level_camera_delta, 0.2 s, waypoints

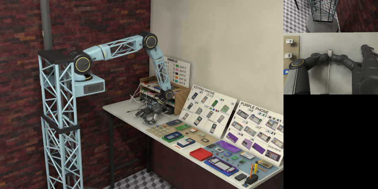R 45 1051 2280, -57 80 -18, -48 -15 87, 5, tips 0 -17 157, 30 101 174, 0 11 160, -30 112 168. Camera 1063, 0 34 94, 100 -1 0

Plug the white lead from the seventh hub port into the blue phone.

R500479500499500500496t500510495i500500500m500486492r500493504
